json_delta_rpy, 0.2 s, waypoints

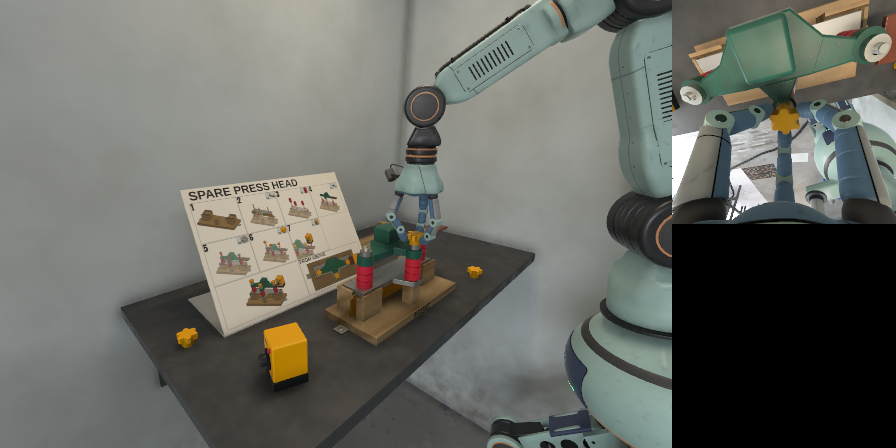R 361 75 174, -1 0 -100, -88 -48 1, 30, tips 0 -23 146, 21 12 146, -18 11 146. Base. Camera 210 729 391, 44 -85 -29, -89 -46 1

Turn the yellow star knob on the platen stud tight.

{"arm": {"position": {"x": -0.1, "y": -0.2, "z": 0.9}, "rotation": {"roll": 0.0, "pitch": 0.0, "yaw": -0.2}, "grip": 0.10, "thumb": {"thumb_x": 0.0, "thumb_y": 15.0, "thumb_z": -6.0}, "index": {"index_x": -17.9, "index_y": -12.0, "index_z": -9.0}, "middle": {"middle_x": 17.0, "middle_y": -11.0, "middle_z": -9.0}}, "base": {"forward": 0.0, "left": 0.1, "turn_left": 0.0}}
